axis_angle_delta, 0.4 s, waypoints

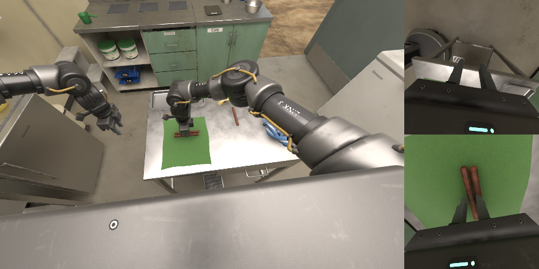R 515 31 868, 0 0 -100, 100 -1 0, 22. L 521 339 962, 0 0 -100, 100 0 0, 36. Base. Head -7 60. Camera 116 -8 1536, 49 -6 -87, -12 -99 0

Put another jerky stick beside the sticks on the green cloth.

right position: 0.4 -2.6 3.1; rotation: -0.01 -0.02 -1.00 6.3; gripper: 2.5
left position: 0.0 0.0 0.0
base: 0.0 0.0 0.0
